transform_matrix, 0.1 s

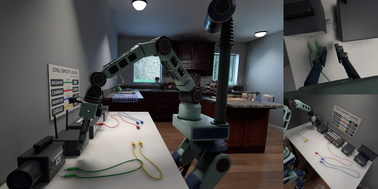R 621 211 84, 24 1 -97, 7 -100 0, 30. Base. Camera 446 819 352, -13 -99 -10, -99 13 2
matrix: 0.969 0.071 0.236 0.621 0.069 -0.997 0.013 0.211 0.237 0.004 -0.972 0.084; gripper: 0.030
base: 0.000 0.000 0.000

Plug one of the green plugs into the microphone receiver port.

matrix: 0.970 0.083 0.229 0.628 0.080 -0.997 0.020 0.255 0.230 -0.001 -0.973 0.076
